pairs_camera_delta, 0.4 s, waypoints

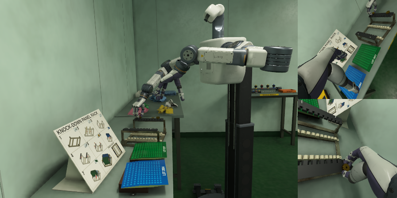R -69 130 1610, 5 99 16, -73 14 -67, 18, tips 14 30 124, 22 63 125, 6 63 125, -10 43 56, -22 42 51. L 104 -6 1007, 4 99 17, 81 6 -58, 96, tips 15 12 123, 21 -106 124, 4 -106 125, -13 -107 122, -28 -104 102. Base. Camera 1336, -5 -99 -16

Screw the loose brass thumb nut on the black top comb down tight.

R: position x=+0 y=-1 z=+0 rotation rx=+1.2 ry=+18.0 rz=+3.0 grip=-15 thumb thumb_x=+6 thumb_y=+36 thumb_z=-17 index index_x=-2 index_y=-20 index_z=-8 middle middle_x=+0 middle_y=-17 middle_z=-8 ring ring_x=+0 ring_y=+0 ring_z=+1 little little_x=+1 little_y=-1 little_z=+1 | L: position x=+0 y=+0 z=+0
